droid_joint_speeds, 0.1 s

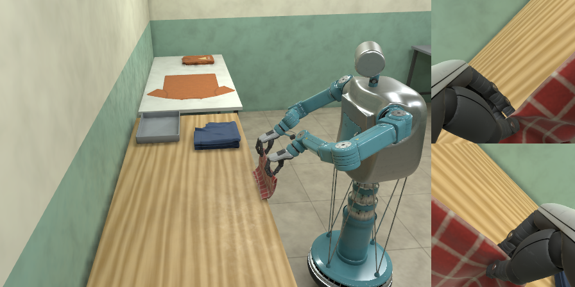R joints 55 28 -64 111 13 -86 66, 529 -96 123, 17 0 -99, 99 0 17, 0, tips 15 37 126, 21 52 126, 4 52 126. L joints 88 33 -102 113 28 -77 94, 524 100 129, 17 0 -99, -99 0 -17, 0, tips 17 -38 123, 20 -54 125, 4 -53 124. Torso joints 318. Base. Camera 873 1469 1018, -6 -88 -46, -100 8 -2

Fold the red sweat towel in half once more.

[-0.03, 0.00, -0.02, -0.03, -0.04, 0.04, 0.01, 1.00, 0.000, 0.000, 0.000, 0.000, 0.000, 0.000, 0.000, 0.000, 0.000, -0.05, -0.03, -0.07, -0.07, -0.08, 0.07, 0.05, 1.00, 0.000, 0.000, 0.000, 0.000, 0.000, 0.000, 0.000, 0.000, 0.000, 0.006, 0.000, 0.000, 0.00]
